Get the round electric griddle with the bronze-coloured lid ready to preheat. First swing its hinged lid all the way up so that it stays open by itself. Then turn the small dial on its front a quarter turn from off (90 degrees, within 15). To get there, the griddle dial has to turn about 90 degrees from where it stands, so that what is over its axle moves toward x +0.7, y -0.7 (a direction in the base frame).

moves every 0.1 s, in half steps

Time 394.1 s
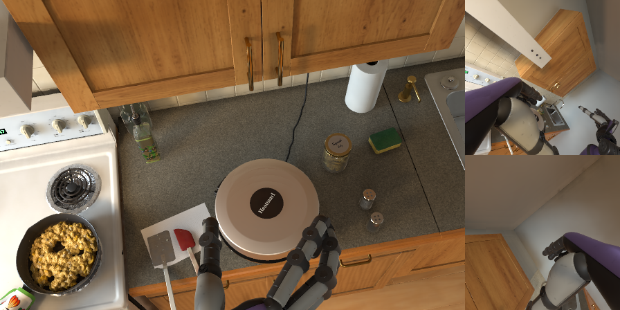C561 R495694320525513596591464481168t526482716i537682718m507683719r478684713l451681680e488809236 L342715285598517491491496400168t526518716i537318718m507317719r478316713l451319680e218800202

R499498496 L501498496
R501498496i499500500m500497500
Ri496500500m500466497r500482502l500496502
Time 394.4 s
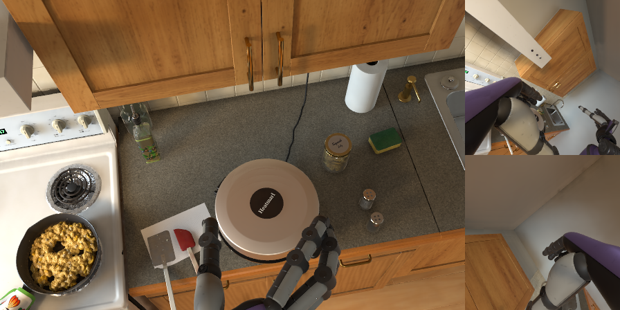C561 R494694320525513596591464481168t526482716i537682718m507682719r478684713l451681680e488809236 L342715285598517491491496400168t526518716i537318718m507317719r478316713l451319680e218800202

Ri493500499m501423474r501428488l503461511
Ri492500499m503407433r503398448l510407492
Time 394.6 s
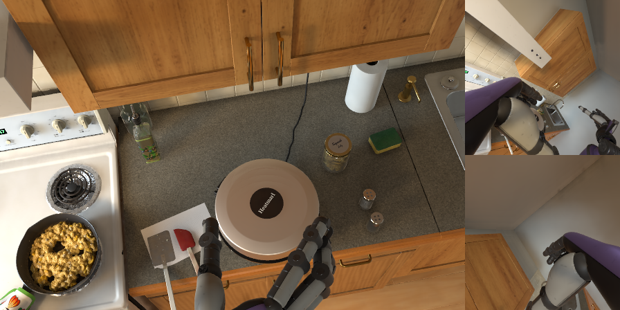C561 R495694320524513596591464482154t526482716i533682718m507641713r478654714l452668686e488809236 L342715285598517491491496400168t526518716i537318718m507317719r478316713l451319680e218800202

Ri494501499m503435426r504415408l513396443
Rm503474449r503463421l509435421
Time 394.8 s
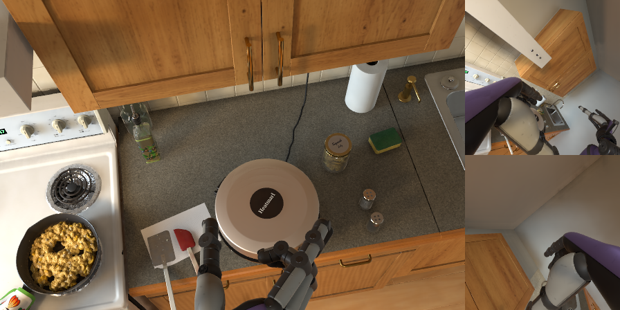C561 R494694320524513596592464482125t526481716i528682717m510582656r481576658l460584668e488809236 L342715285598517491491496400168t526518716i537318718m507317719r478316713l451319680e218800202

Ri499500500m501494481r501494459l502484440
Rm501498489l500501478
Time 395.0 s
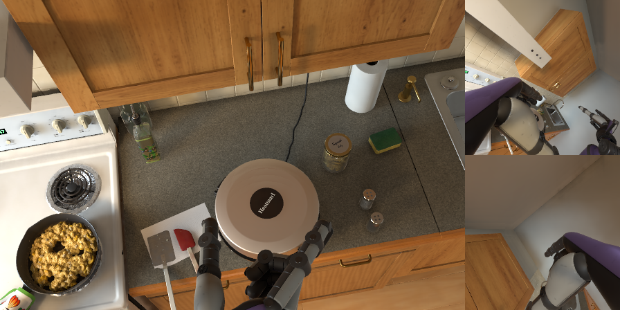C561 R494694320525513596591464481122t526481716i527683717m511576638r482570619l463566614e488809236 L342715285598517491491496400168t526518716i537318718m507317719r478316713l451319680e218800202

Rm500500492r501500497l502500494
R503500499t500503501i500489502l501501495
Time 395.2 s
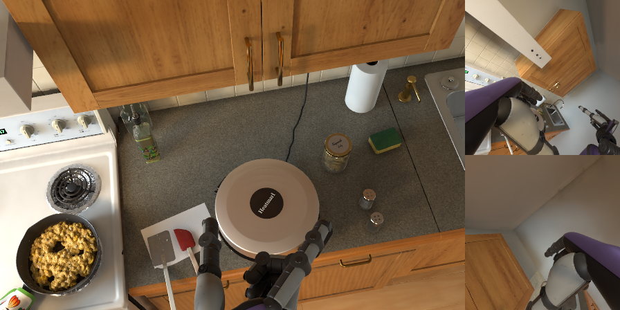C561 R495694320525513596591464481122t526481716i527683717m511576632r482570617l463567609e488809236 L342715285598517491491496400168t526518716i537318718m507317719r478316713l451319680e218800202

R512516515492498499500t500511501i500481502
R526534534481494500500t500511501i500483501
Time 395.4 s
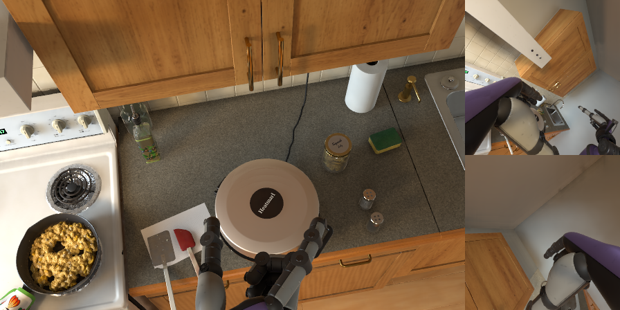C561 R495696322524515596591463483112t526486717i527670719m511576630r483570616l463568605e489809235 L342715285598517491491496400168t526518716i537318718m507317719r478316713l451319680e218800202

R540552549472492501500t500512500i500488500e522498492
R547566556468490502500t500512500i500487500e528496491
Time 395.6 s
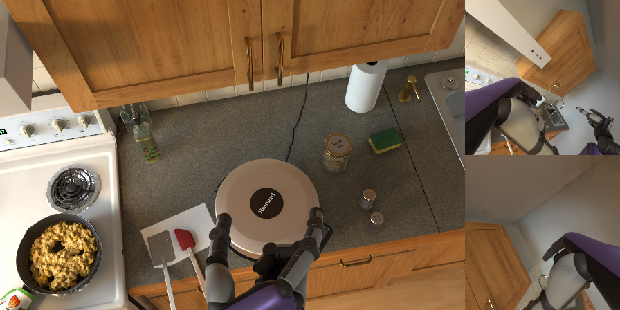C561 R499702328520525595592462490099t527494717i527662719m511576630r483570616l463568605e491809234 L342715285598517491491496400168t526518716i537318718m507317719r478316713l451319680e218800202

R548572556466490499500t500513500i500487500e529498489 L501498496
R547572556466488499500t500513500i500487500e528496491
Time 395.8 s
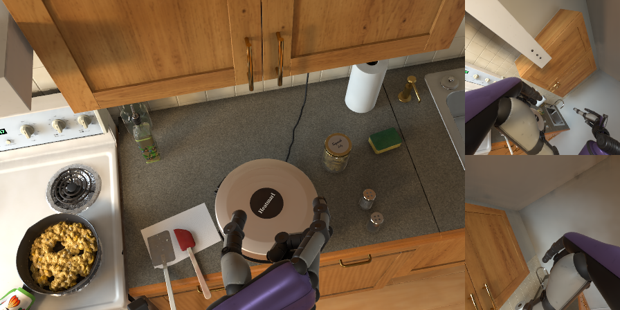C561 R504711334516537591592462499086t527503718i527652719m511576630r483570616l463568605e495809232 L342715285598517491491496400168t526518716i537318718m507317719r478316713l451319680e217800202

R545574553466486499500t500512500i500487500e528494491
R548578550466486499500t500512500i500487500e528492491
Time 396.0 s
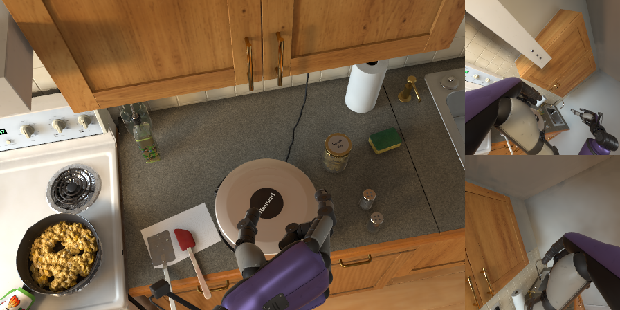C561 R508720340510549587592463510074t527510718i527644719m511576630r483570616l463568605e499808231 L342715285598517491491496400168t526518716i537318718m507317719r478316713l451319680e217800202

R548580546468484500500t499511500i499488500e529494489
R545580543469480498500t500511500i500488500e530494487
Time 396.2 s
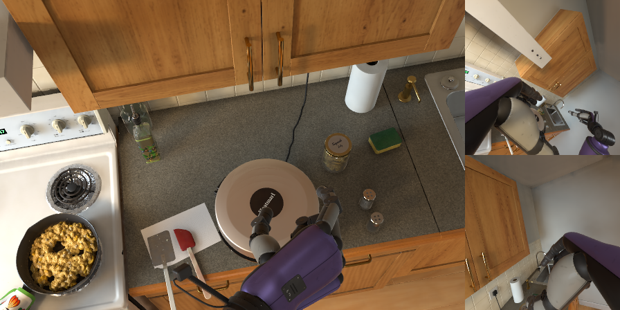C561 R513730346504559580591465521062t526518718i527636719m511576630r483570616l463568605e503807229 L342715285598517491491496400168t526518716i537318718m507317719r478316713l451319680e217800202

R540580537472478497500t500511500i500495500e531496483
R540578532473478497500t500510500i500496500e534496482
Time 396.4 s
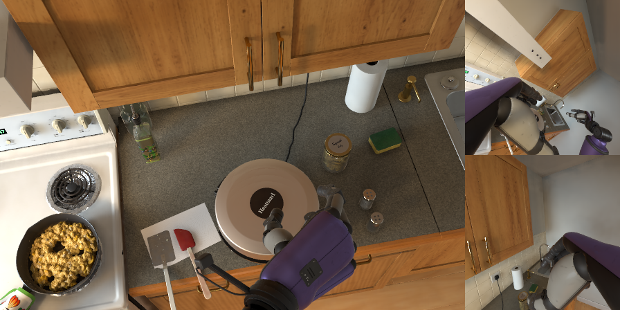C561 R517739350497568573588467534052t526525718i527630719m511576630r483570616l463568605e508807226 L342715285598517491491496400168t526518716i537318718m507317719r478316713l451319680e217800202

R538580525477476499500t500510500e533496477
R535578522480472497500t500501500i500496500l501500499
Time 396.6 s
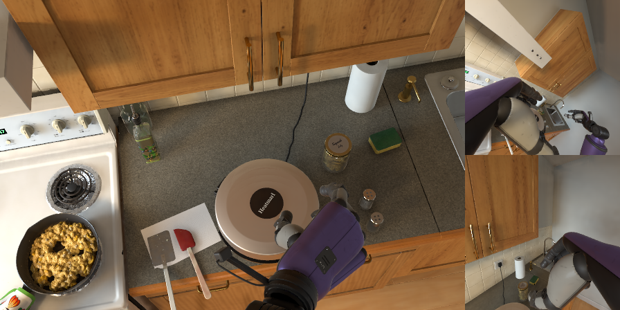C561 R520749353491575565584471546046t526531718i527629719m511576630r483570616l463568605e513806223 L342715285598517491491496400168t526518716i537318718m507317719r478316713l451319680e217800202

R533578515482470496500t501507499i501489498m500500496r500501496l501501496
R532574513484470497500t500504500i500499500m500500501r499500500l500500499
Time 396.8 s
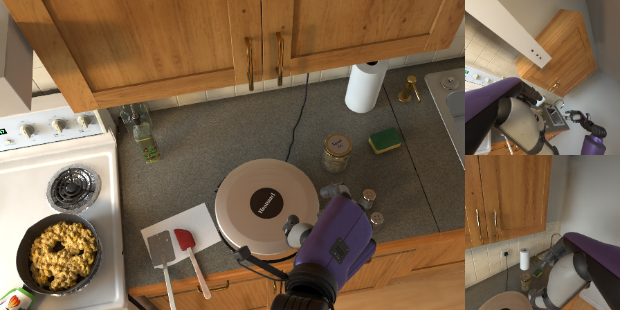C561 R523758355484581557577475558043t527532717i527625719m511576629r483570615l463568604e517806219 L342715285598517491491496400168t526518716i537318718m507317719r478316713l451319680e217800202

R531572508489470496500t500509499i500495499m500500499r500500499l500500499
R528570505493468496500t500500501i499505501m500500502r500500502l500500502
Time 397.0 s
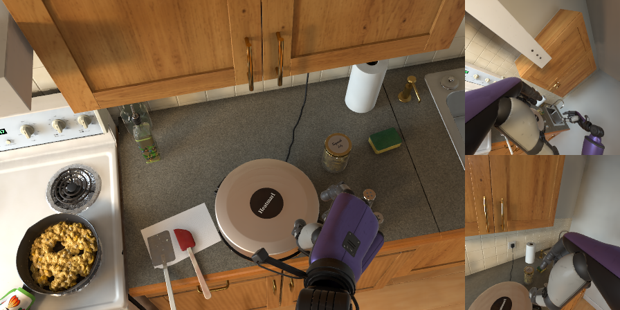C561 R525764356479583551571477567038t527536717i527625719m511576629r483570614l463568603e521805215 L342715285598517491491496400168t526518716i537318718m507317719r478316713l451319680e217800202

R526568498497468495500
R525562494500466494500
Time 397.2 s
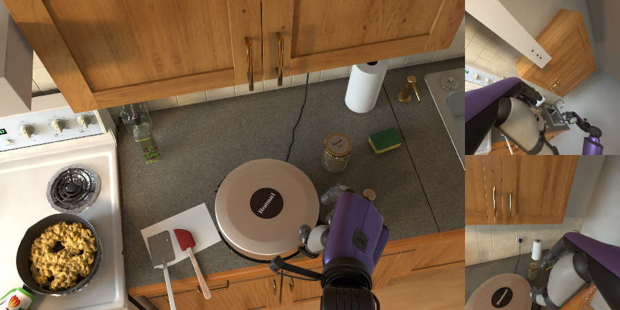C561 R528774356473586543558479579039t527536718i527627719m511576629r483570615l462569604e525806210 L342715285598517491491496400168t526518716i537318718m507317719r478316713l451319680e217800202

R522558491504466493500r500500501
R523554489507468492500
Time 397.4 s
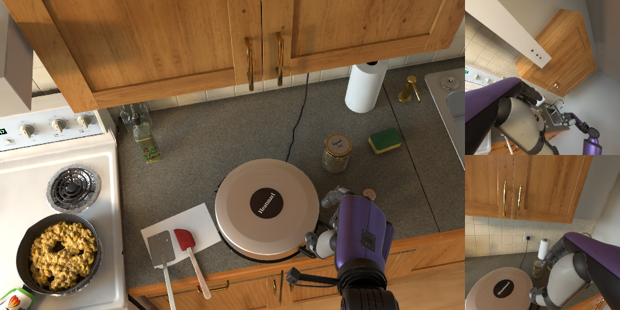C561 R530780355470587539545477586040t527535718i527628719m511576629r483570615l462569604e528805204 L342715285598517491491496400168t526518716i537318718m507317719r478316713l451319680e217800202

R522552486511468491500
R520548486513468492500
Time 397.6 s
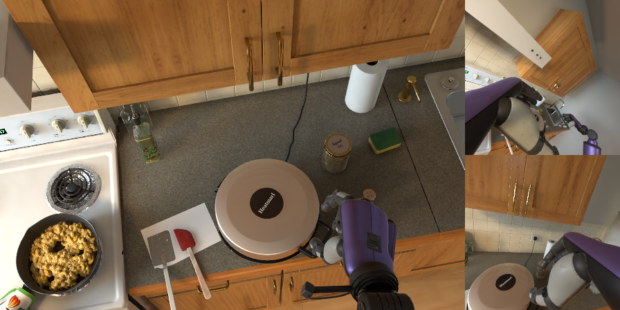C561 R532786354468587537532473591040t527535718i527628719m511576629r483570616l462569604e530806199 L342715285598517491491496400168t526518716i537318718m507317719r478316713l451319680e217800202

R521546482516470491500
R521544482518472491500
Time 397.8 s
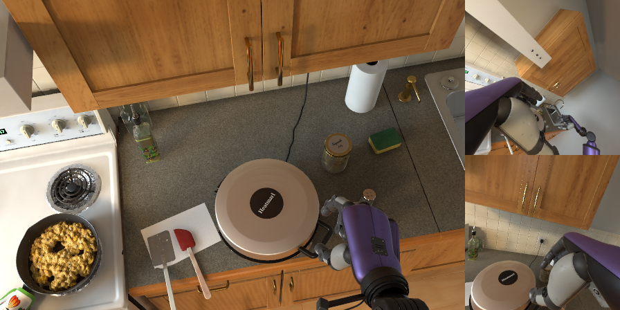C561 R533791353466587537518467593040t527535718i527628719m511576629r483570616l462569604e532807195 L342715285598517491491496400168t526518716i537318718m507317719r478316713l451319680e217800202

R522542480520474490500
R523542480522474491500
